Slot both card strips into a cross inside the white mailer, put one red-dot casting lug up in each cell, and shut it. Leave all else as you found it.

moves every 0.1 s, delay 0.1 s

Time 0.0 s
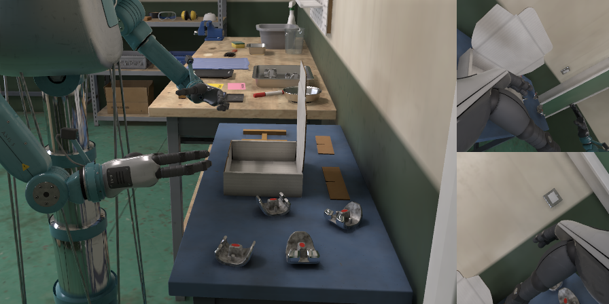C520 R478579460569507572572477434096t515488623i521606624m504606625e393524449 L481583580469490406407482533096t515512623i521394624m504394625e425534632

hold
L501500500
L505500501501498497500
L512500502503494494500
L519501504506490491500
L526501507508486487500
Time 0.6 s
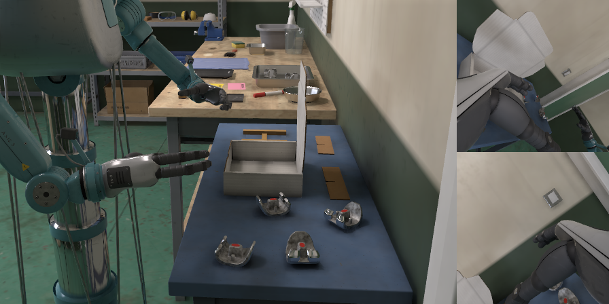C520 R478579460569507572572477434096t515488623i521606624m504606625e393524449 L484583581474495404405487527096t515512623i521394624m504394625e424534632

L534500511511482484500e498500504
L540500515514479483500e497499505
L544500521517477483500e496500505
L546500529520475483500e495501505
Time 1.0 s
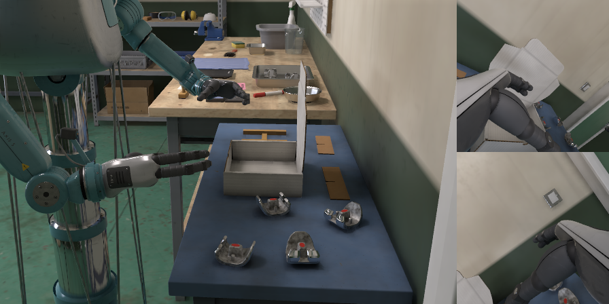C520 R478579460569507572572477434096t515488623i521606624m504606625e393524449 L501584586501515401400508500096t515512623i521394624m504394625e424534633

L546501536524474486500e494501506
L544502542527473490500e493501506
L538503548529473494500e493501505
L531505552530475498500e493501505
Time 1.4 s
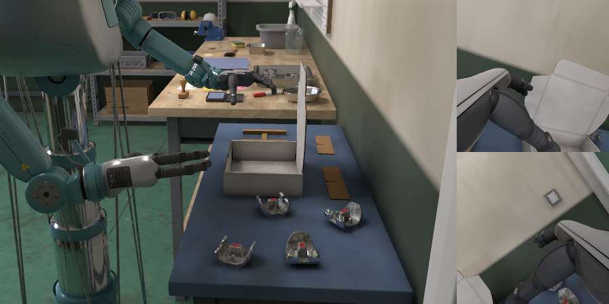C520 R478579460569507572571477434096t515488623i521606624m504606625e393524449 L521585602541544420410532471096t515512623i521394624m504394625e421534636

L522507553530478504500e493501506
L512509551529482510500e493501506
L502510547527486514500e493500505
L495510542524490516500e494500504
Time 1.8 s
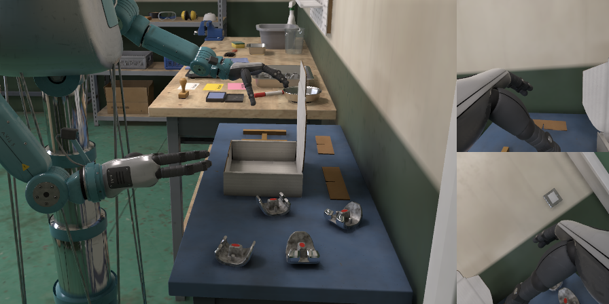C520 R478579460569507572571477434096t515488623i521606624m504606625e393524449 L530589626554574460417540461096t515512623i521394624m504394625e419534639

L487511533521495519500e494500504
L482509526518499521500e494500504
L479507520515503521500e495500504
L478505514512506519500e496500504
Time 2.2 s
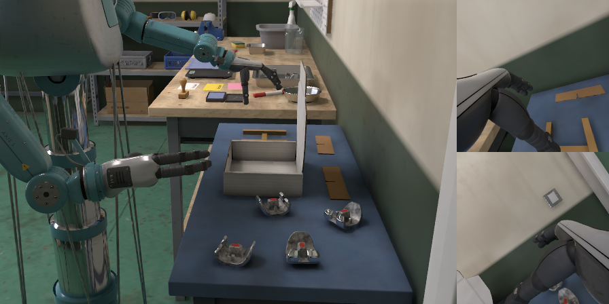C520 R478579460569507572572477434096t515488623i521606624m504606625e393524449 L523594640532594487410527466096t515512623i521394624m504394625e417533641

L478503509509507517500e496500503
L480501505507508515500e497500503
L483500503505507513500e498500503
L487499502503506510500e499499502
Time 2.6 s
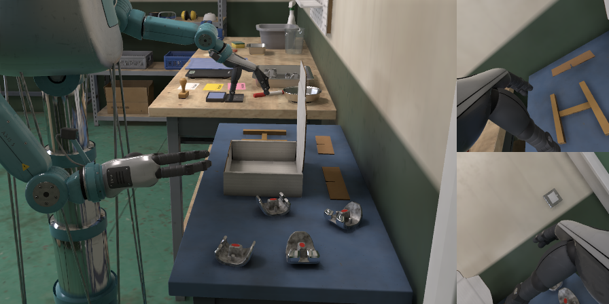C520 R478579460569507572572477434096t515488623i521606624m504606625e393524449 L514595644508600498403508479096t515512623i521394624m504394625e415534642

L491499501502504507500e500499501
L496500500501503503500e500499501
L499500500500501501500e500500501
hold
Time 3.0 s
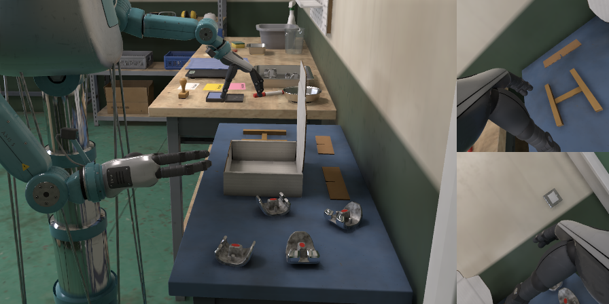C520 R478579460569507572572477434096t515488623i521606624m504606625e393524449 L510595644500600500401500485096t515512623i521394624m504394625e415533643

hold
hold
hold
R503501502499500501500
R508502506496501502500
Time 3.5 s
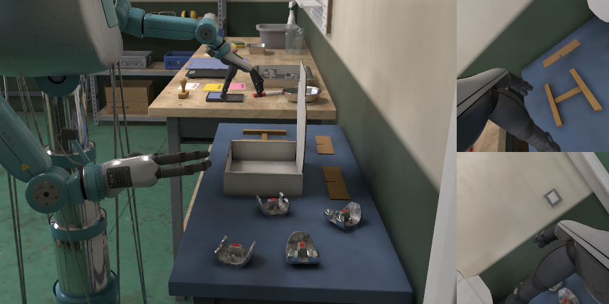C520 R478579460569508572572477434096t515488623i521606624m504606625e393524449 L510595644500600500401500484096t515512623i521394624m504394625e415533643

R514502512493501503500
R519503517490501504500
R522502521487500506500
R525501525484499507500
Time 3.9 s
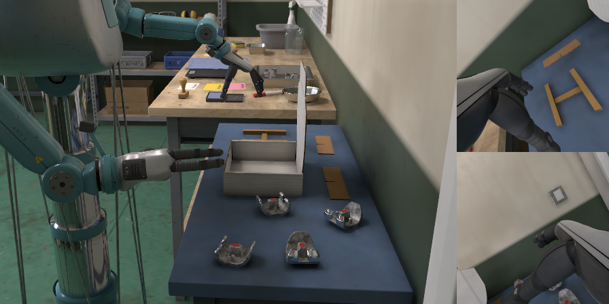C520 R486581467569522569572473437096t515488623i521606624m504606625e392525450 L510595645500600500401500484096t515512623i521394624m504394625e415533643

R525498529482498507500
R524495531480496507500
R520491531478494508500e497500503
R516488530477493508500e497500502
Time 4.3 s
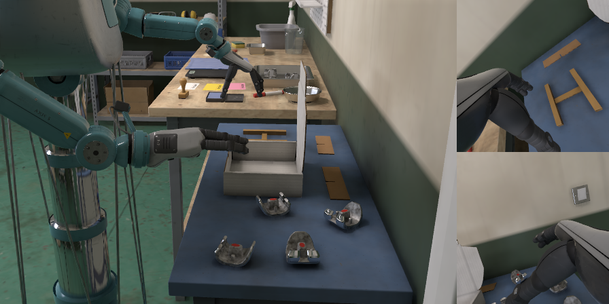C520 R496580479561548563579464450096t515488623i521606624m504606625e391526453 L510595645500600500401500484096t515512623i521394624m504394625e415533643

R511486528477491507500
R506484526478490505500
R503483522480490504500
R500484518482490504500e498500502
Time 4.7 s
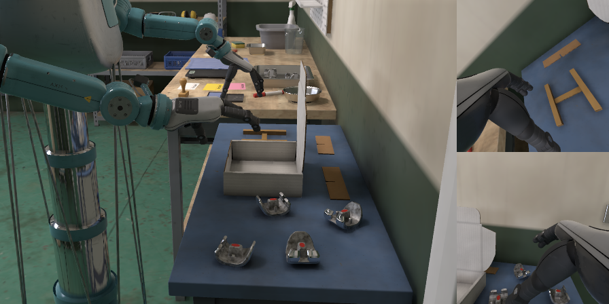C520 R499574490548571551588459474096t515488623i521606624m504606625e389526454 L510595644500600500401500484096t515512623i521394624m504394625e415533643

R498486513485491503500e498500502
R497489509489493502500
R497492506492495501500
hold
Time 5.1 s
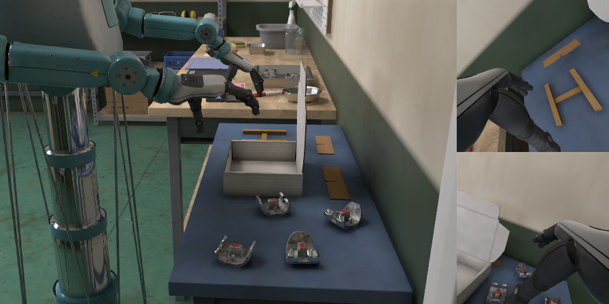C520 R497570494541581542591459491096t515488623i521606624m504606625e388526455 L510595645500600500401500484096t515512623i521394624m504394625e415533643

hold
R500500500500500500500
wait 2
B501501496
B506506484
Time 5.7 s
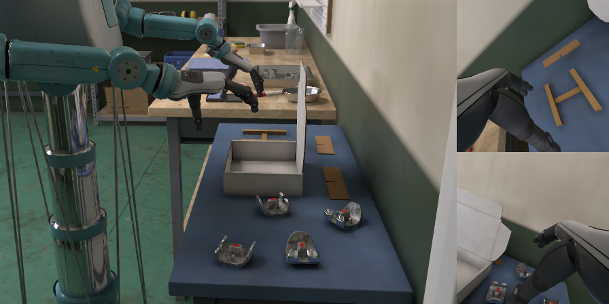C520 R497569494540582541591459492096t515488623i521606624m504606625e388526455 L510595644500600500401500484096t515512623i521394624m504394625e416533643

B513512466
B519516451
B523519442
B523519441
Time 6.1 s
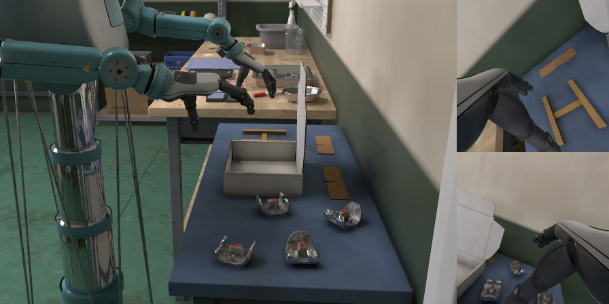C520 R495569490545582536589459481096t515488623i521606624m504606625e382526465 L525595638500600500400500496096t515512623i521394624m504394625e434533647

B520517447
B515513459
B509508476
hold
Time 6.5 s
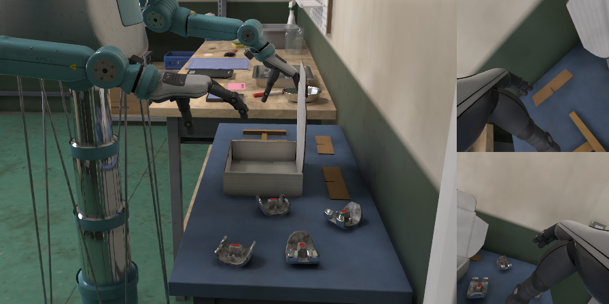C520 R492570485550582529586459468096t515488623i521606624m504606625e377526476 L544595626500600500401500511096t515512623i521394624m504394625e453533649

hold
hold
hold
hold
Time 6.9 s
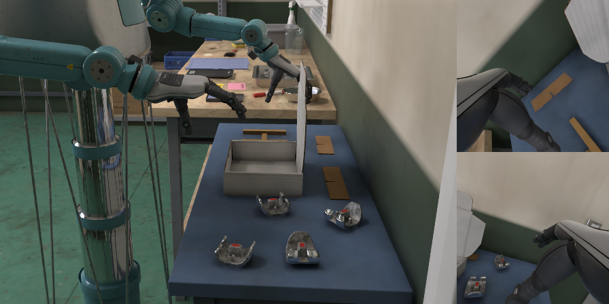C520 R492569484550582529585459468096t515488623i521606624m504606625e377526475 L544595626500600500401500511096t515512623i521394624m504394625e452533649

hold
hold
Re499504500 Le500504502
R500499500e498507500 L500499500e499508503
